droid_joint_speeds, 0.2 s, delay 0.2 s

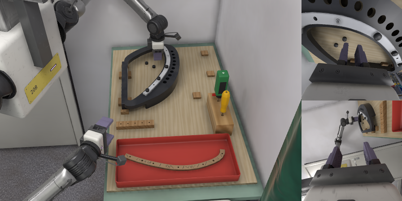R joints 15 44 -34 133 99 -43 43, 344 -69 244, 5 99 -14, -1 -14 -99, 60. L joints 42 95 -74 111 82 -59 40, 316 552 101, 0 0 -100, 38 -93 0, 21. Torso joints 359. Base. Camera 738 -718 1084, -25 68 -69, 95 33 -2

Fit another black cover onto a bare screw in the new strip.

[-0.01, 0.00, 0.00, 0.01, -0.01, 0.01, 0.00, 0.36, -0.13, -0.14, -0.12, -0.16, -0.11, 0.23, 0.03, 0.68, 0.001, 0.000, 0.000, 0.00]
